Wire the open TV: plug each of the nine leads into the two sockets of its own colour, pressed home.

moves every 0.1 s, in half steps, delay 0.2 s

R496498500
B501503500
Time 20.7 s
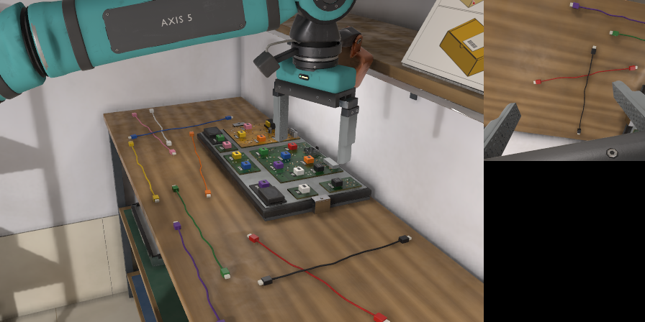C525 R526580429500600500430500572110

B504512500
R496496502 B509524500
B514536500
B517546499
B520554499
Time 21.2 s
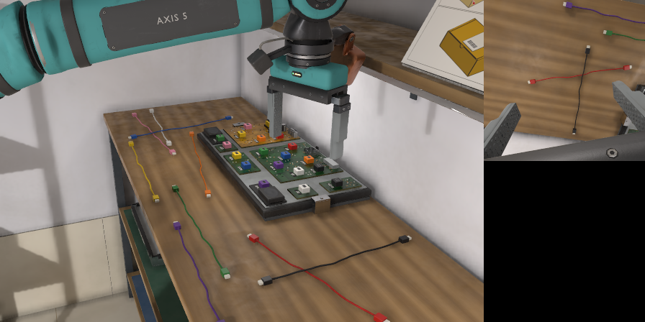C525 R522580438500600500430500572110

B522559499
B523562500
B522562500
B522559500
B520554499
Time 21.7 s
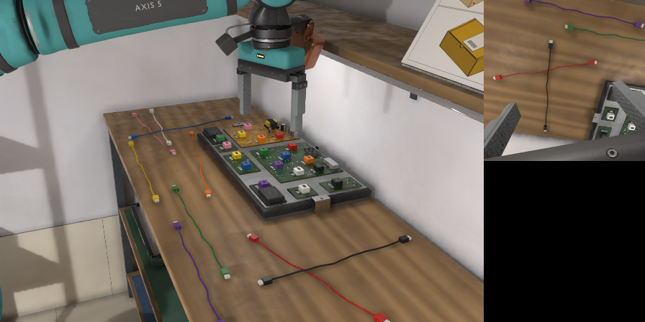C525 R507580471500600500430500572110

B517547499
B514538500
B510526500
B505514500
hold
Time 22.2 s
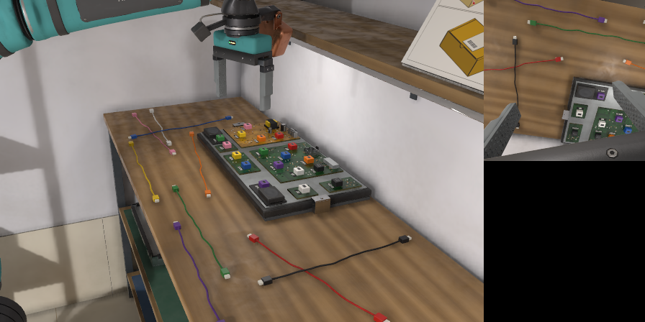C525 R499580490500600500431500572110

hold
hold
hold
hold
hold
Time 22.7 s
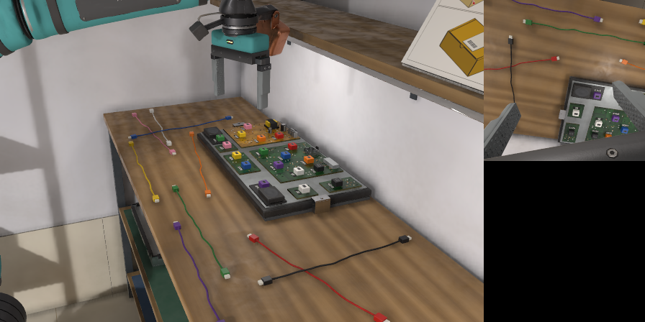C525 R499580490500600500431500572110

hold
R493512486498504502460
R492532470498506506460
R493564448493510512460
R499592434491514516460
R514616425487518517461
R528628421485518519500
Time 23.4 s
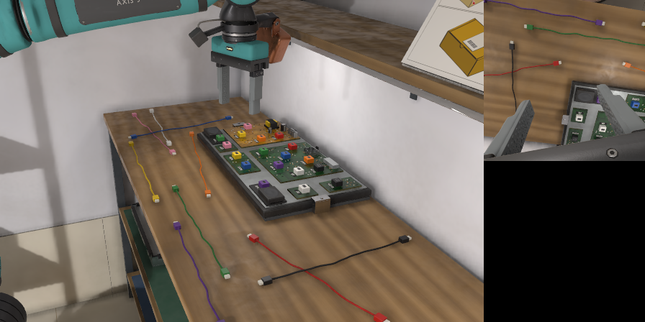C525 R498586485496600498433499574058

R542630420483518519500
R550630420481518519500
R558630421481516517500
R560628423481514515500
R556624427483512515500
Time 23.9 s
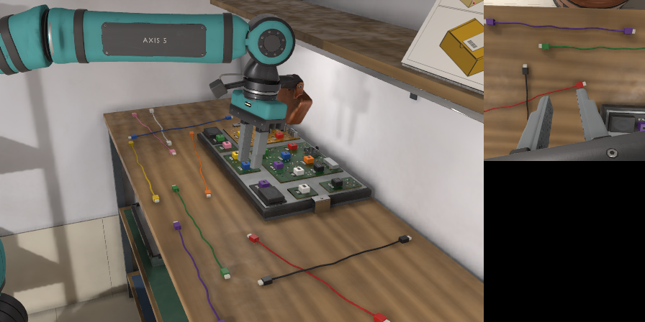C525 R505611470482598490443498582030

R550616430485512515500
R537606436487510515500
R527594445491508514500
R512578459493506512500
R499560472495504510500
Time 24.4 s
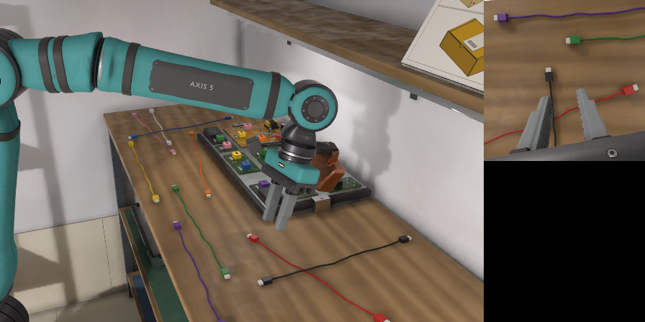C525 R516637455469593482451501587030

R493538486
R492520492500502504500
hold
R498500498
hold
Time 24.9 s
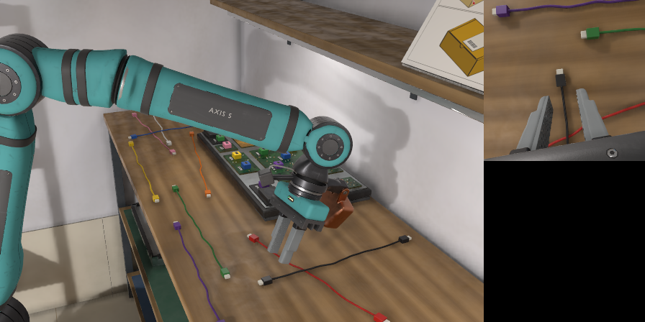C525 R516645451464591481453500588030

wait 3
R496494502
hold
hold
R496496500
hold
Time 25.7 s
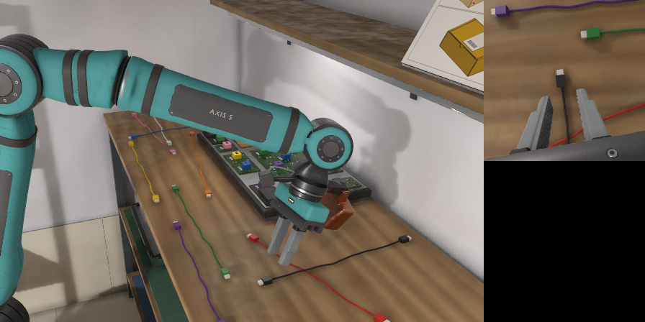C525 R516645451464591481453500588030

hold
R493520490498510500500
R487540483498520500500
R483552481500520500500
R481548485
R482536491
R484526493
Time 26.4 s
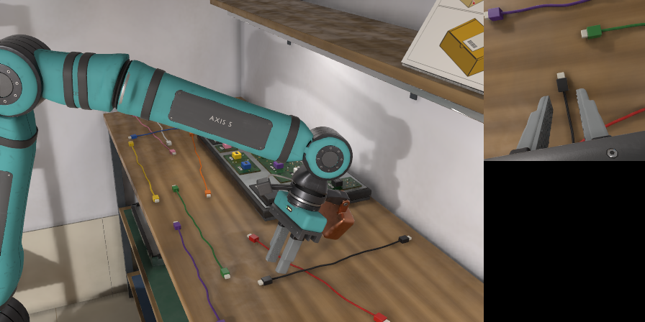C525 R514651449462591484460500592030

hold
hold
hold
hold
R498498500500500500470
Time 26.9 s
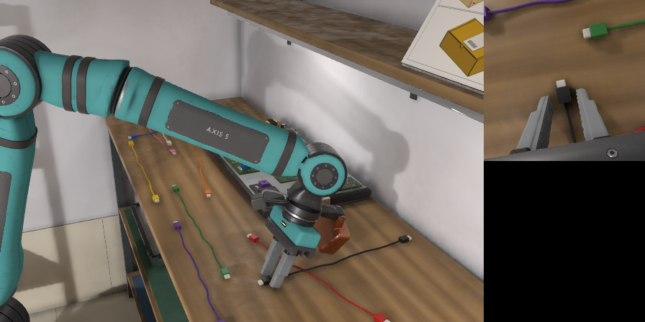C525 R512655448462591484461500592030

hold
hold
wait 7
R494470506498500492500
R485442515499498484500
R470408533497496472500
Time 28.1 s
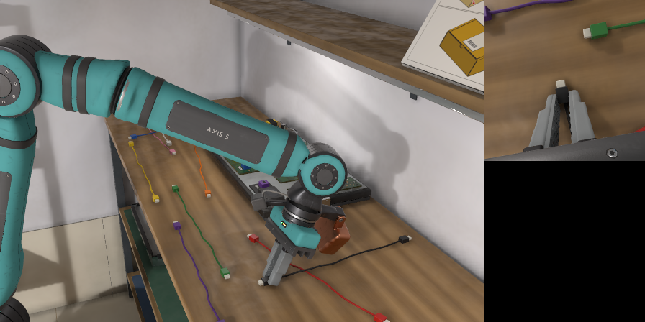C525 R512655448463591484462500592013

R455388550498496464500
R443378565498494454500
R438374575501494448500
R438374583503494442500
R439376589507494440500
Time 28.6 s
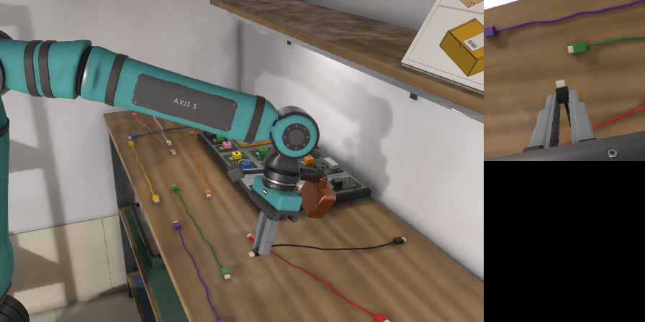C525 R505635458486597482460512591013

R445378597509492436500
R452382608513490437500
R466388620517488437500
R479400635521486441500
R504422650523484445500
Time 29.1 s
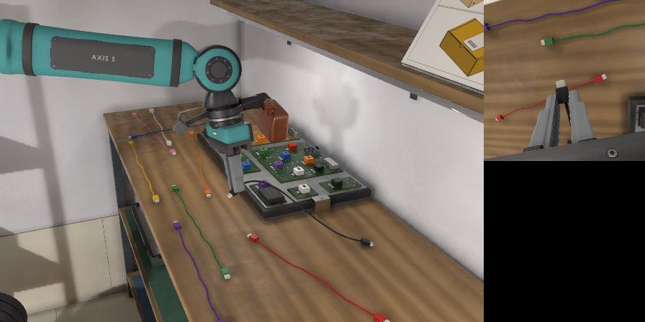C525 R496614475524596486462522590013

R532446660527484451500
R560480661526488459500
R582506656528490467500
R598530649527494473500
R609544640527496475500
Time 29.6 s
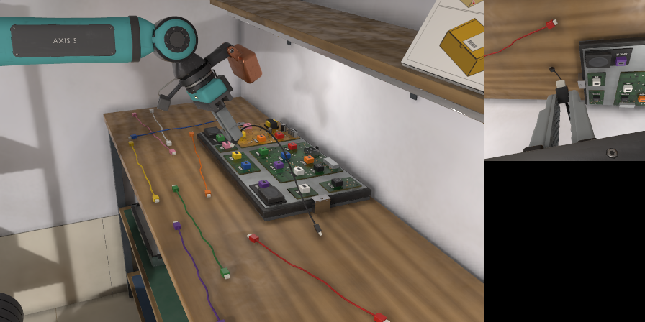C525 R500602504555583503462522590013

R613556630527498479500
R618564624527498481500
R618572618525500485500
R620576612523500489500
R617580604520500491500
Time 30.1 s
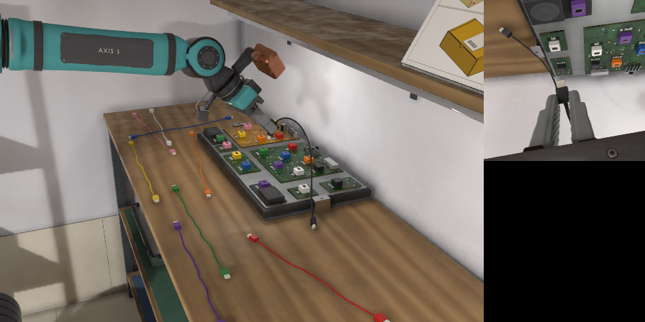C525 R523613532567572519463511592013

R611582598518500493500
R598580585514500495500
R582576570510500499500
R558570549
R536560530502500502500
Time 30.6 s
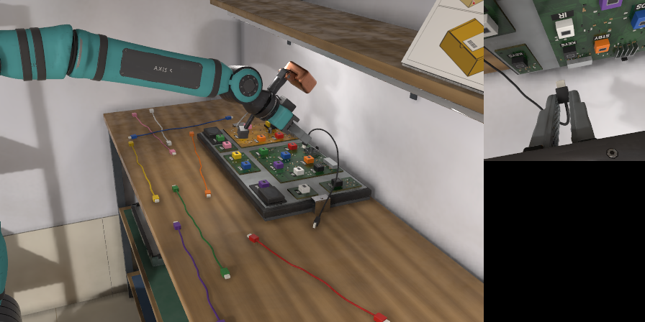C525 R543626549570566526464502593013

R517542515
R506522506500500502500
hold
hold
hold
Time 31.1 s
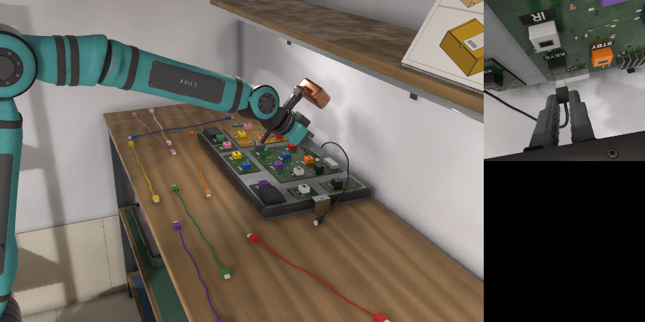C525 R549636554569567527464500593013

hold
R498498500
hold
hold
R500506500500500500507
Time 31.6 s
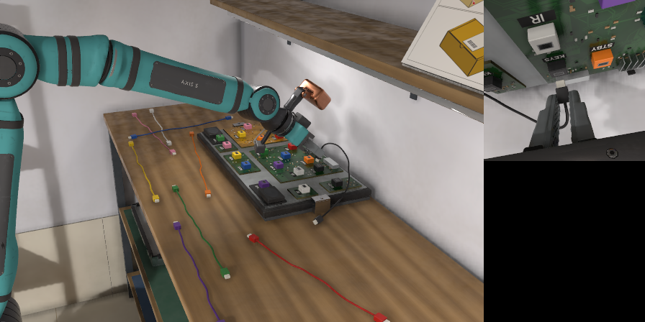C525 R549636555569567527464500593013

R502514500
R502516500
R502512500
R504506500
R506504502
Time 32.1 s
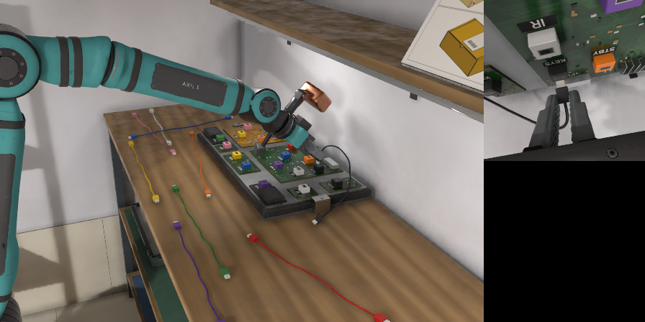C525 R550639555569567527464500593013

hold
R500500500500500500507
R492502498
R484502495
R482502493
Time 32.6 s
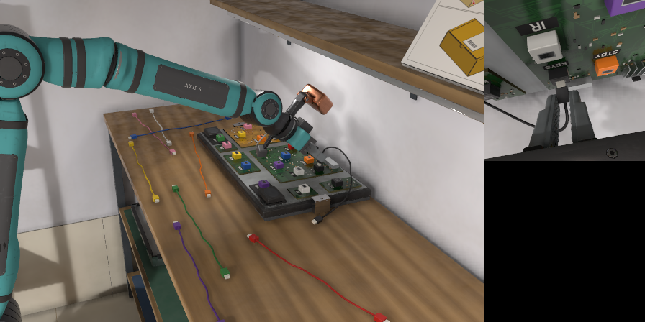C525 R550640555569567527464500593013

hold
hold
hold
hold
hold
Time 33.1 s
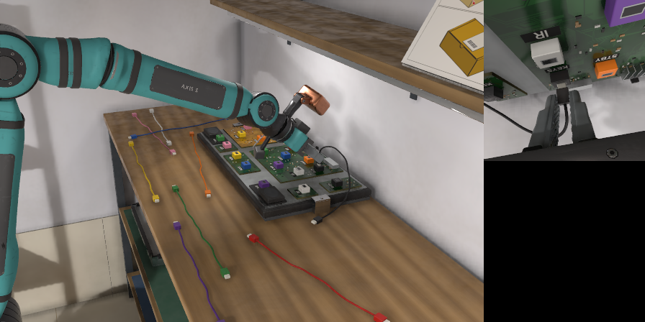C525 R549640554570566527464500593013

hold
R498502500495500510490
R500506502493500516500
R500514502493500518500
R498520500
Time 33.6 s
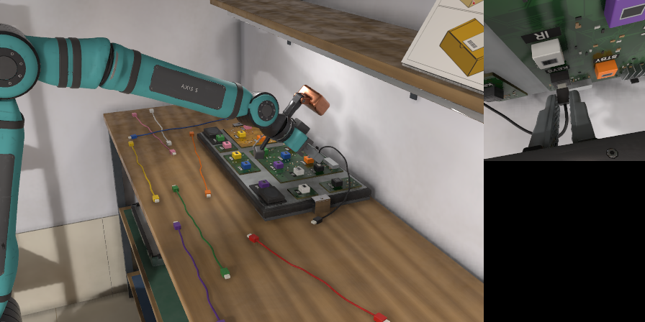C525 R549640554568568527464500593013

R496524500502500498500
R496522498507500486500
R494522498509500476500
R494514498509500476500
R496510498502500494500
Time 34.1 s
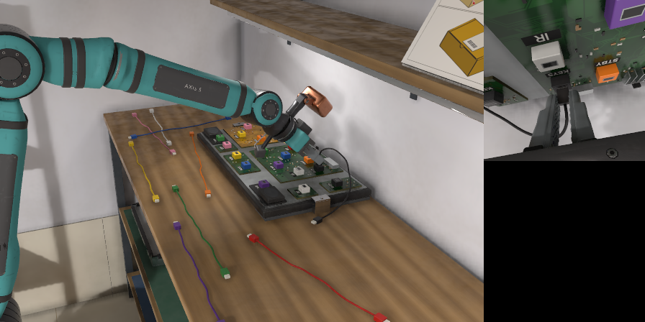C525 R549642554569568527464500593013

R496508500495500512500
R496506500493500518500
R496506500
hold
R496506500498500506500
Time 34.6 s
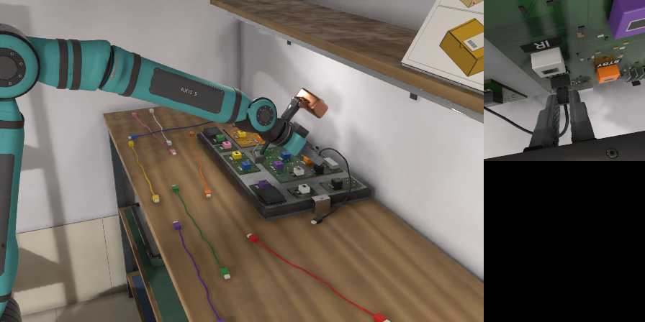C525 R549642554571565528464500593013

hold
hold
hold
R496502500498500502517
R496498500
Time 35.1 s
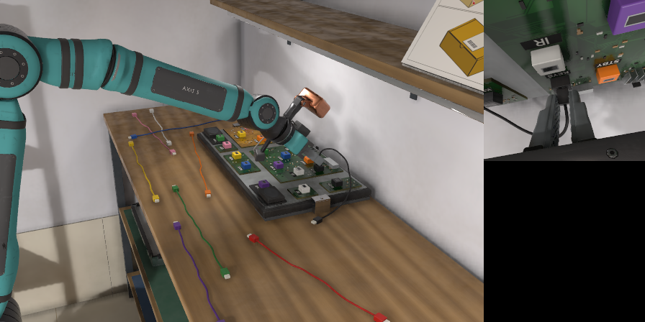C525 R549642554569567527464500593013

hold
R496488498
R486470493502500498500
R479448483502500496500
R472426457496498496500
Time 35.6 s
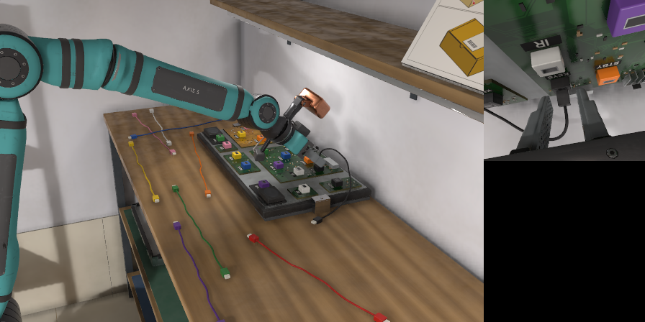C525 R549641554569567527463500593030

R472420426486498499500
R470438392473494511500
R465466368465492522500
R457494356458486532500
R456514352458482540500
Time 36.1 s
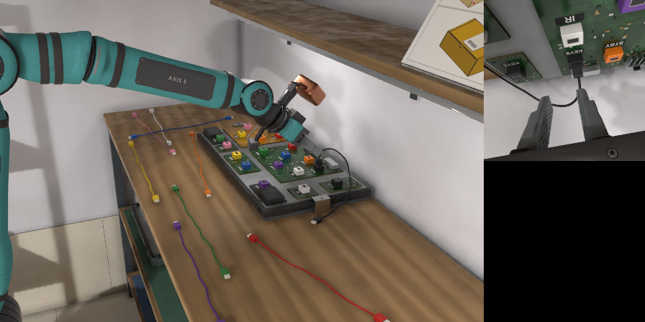C525 R544630542568570523462507592030

R463526356459480548500
R479534365465480556500
R502538390471484565500
R520536415477486567500
R533534444481490563500
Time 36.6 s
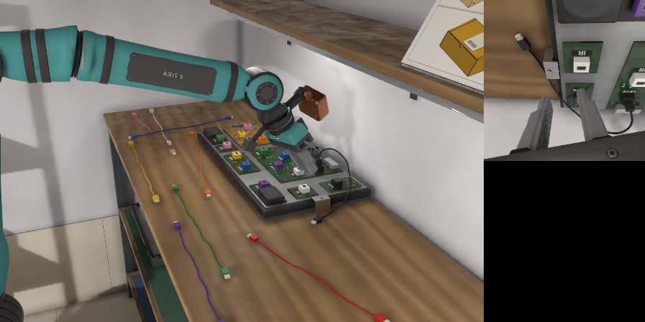C525 R538634513538592507446516582030

R534532464485492557500
R525534479488494545500
R513534489492496536500
R504524494495498522500
hold
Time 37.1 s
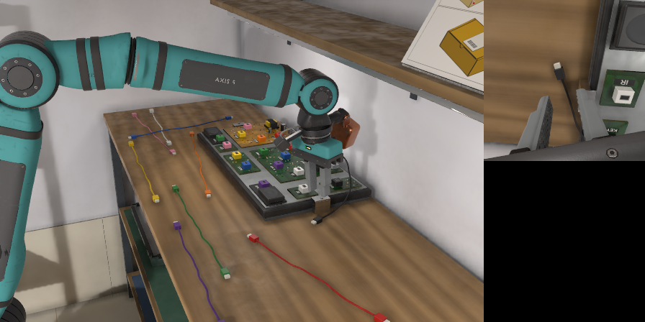C525 R543640505505600500438503578030

R498504498
hold
hold
hold
R498528500502498496500
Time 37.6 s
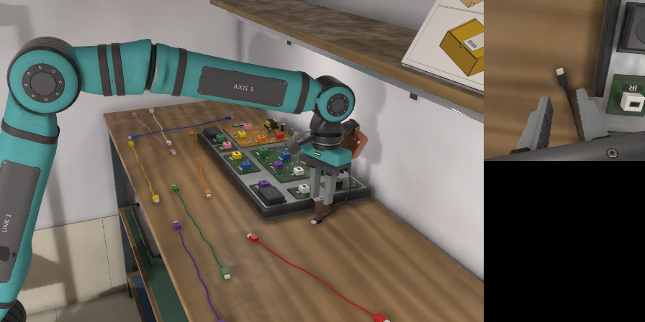C525 R544643504497600498437500578030

R500554500504496494500
R498566498
R498558498
R498542500
R498530500
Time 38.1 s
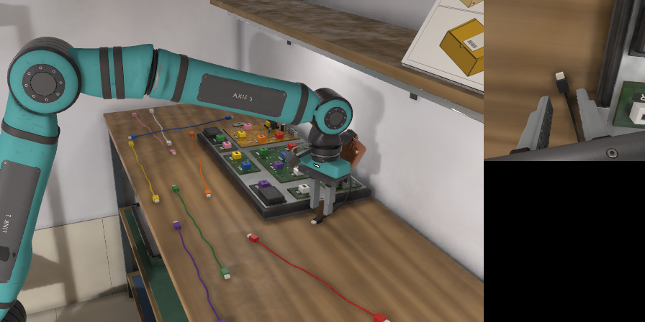C525 R544653504500600500436500577030

hold
hold
R498500500
hold
R498498500500500500470
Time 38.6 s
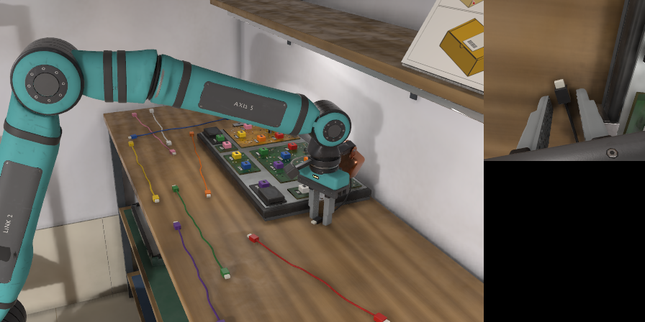C525 R544656504500600500436500577030

hold
hold
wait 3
R502472504502502492500
R508446508505504484500
R523418519510508470500
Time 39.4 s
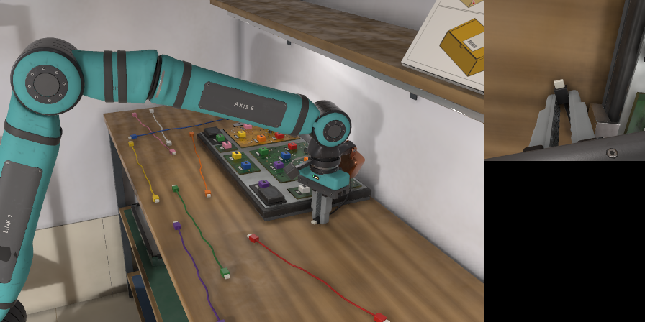C525 R544656504500600500436500577013

R536404530514512457500
R552402545521518445500
R555404559527522437500
R548424583533524436500
R539444602539522436500
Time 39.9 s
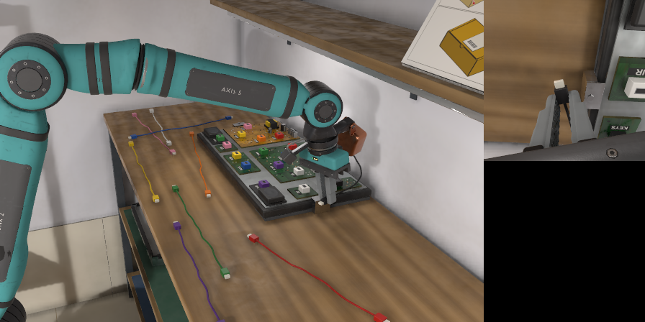C525 R551640510528596508445509583013

R538466610541520442500
R542480608541518448500
R551494595536516458500
R554504577530512467500
R541522550519508481500
